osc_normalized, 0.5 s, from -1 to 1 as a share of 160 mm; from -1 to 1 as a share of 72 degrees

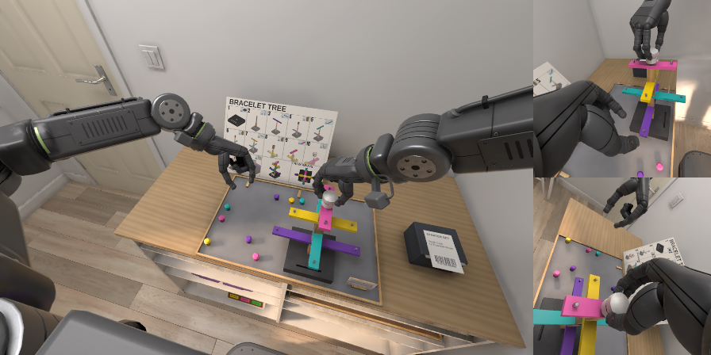R 433 -36 309, 0 -4 -100, 50 87 -4, 24, tips 12 19 104, 21 56 105, 5 57 105, -8 36 47, -18 35 43. L 434 161 299, -38 -32 -87, -64 77 0, 17, tips 13 -19 105, 13 -61 106, 5 -36 62, -8 -34 56, -18 -33 50. Base. Camera 129 21 674, 65 17 -74, 26 -97 0

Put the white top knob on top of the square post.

[0.014, 0.001, -0.006, 0.004, 0.005, -0.635, 0.77, 0.005, 0.007, 0.001, 0.000, 0.000, 0.000, 0.000, 0.000, 0.000, 0.000, 0.000, 0.000, 0.000, 0.000, 0.000, 0.002, 0.003, -0.001, 0.000, 0.000, 0.000, 0.57, 0.000, 0.000, 0.000, 0.000, 0.000, 0.000, 0.000, 0.000, 0.000, 0.000, 0.000, 0.000, 0.000, 0.000, 0.000, 0.000, 0.000, 0.000]
